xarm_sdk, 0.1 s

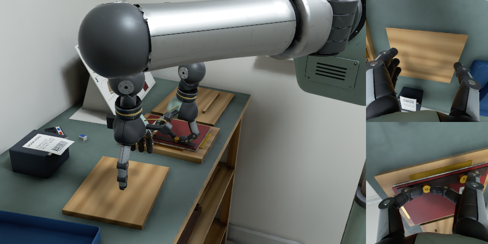R 465 13 41, 16 1 -99, 98 8 16, 12, tips 0 -16 128, 23 88 141, 0 13 130, -23 87 141. L 428 280 110, 4 -13 -99, -31 94 -14, 118, tips 0 69 145, 23 -67 147, 0 -67 147, -23 -67 147. Base. Camera -74 935 654, 44 -77 -46, -86 -51 5
right.set_servo_cartesian([465.0, 12.6, 40.7, 171.0, 0.0, 94.6])
right.set_gripper_position(80)
right.move_thumb(0.0, -16.4, 128.0)
right.move_index(23.0, 88.1, 140.6)
right.move_middle(0.0, 13.2, 130.4)
right.move_ring(-23.0, 86.9, 140.8)
left.set_servo_cartesian([428.4, 280.4, 110.4, -172.2, -0.1, -162.0])
left.set_gripper_position(795)
left.move_thumb(0.0, 68.8, 145.1)
left.move_index(23.0, -67.1, 146.5)
left.move_middle(0.0, -66.8, 146.7)
left.move_ring(-23.0, -66.7, 146.9)
base.move(0.0, 0.0, 0.0)

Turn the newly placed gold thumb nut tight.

right.set_servo_cartesian([464.1, 11.5, 39.8, 171.1, 0.0, 96.6])
right.set_gripper_position(93)
right.move_thumb(0.0, -17.4, 127.9)
right.move_index(23.0, 89.3, 140.4)
right.move_middle(0.0, 14.2, 130.4)
right.move_ring(-23.0, 86.8, 140.9)
left.set_servo_cartesian([428.5, 280.4, 110.5, -172.2, -0.1, -162.0])
left.set_gripper_position(796)
left.move_thumb(0.0, 68.7, 145.2)
left.move_index(23.0, -66.9, 146.2)
left.move_middle(0.0, -66.9, 146.6)
left.move_ring(-23.0, -66.7, 146.8)
